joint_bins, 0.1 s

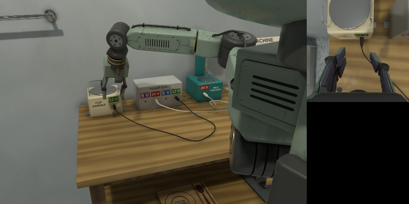R joints 47 104 -84 93 86 -79 67, 857 12 133, 41 0 -91, -28 -95 -13, 57. Torso joints 567. Base. Camera 32 341 458, 78 -48 -39, -54 -84 -3

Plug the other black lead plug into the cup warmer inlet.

136 129 132 145 117 134 140 171 128 128 128 128
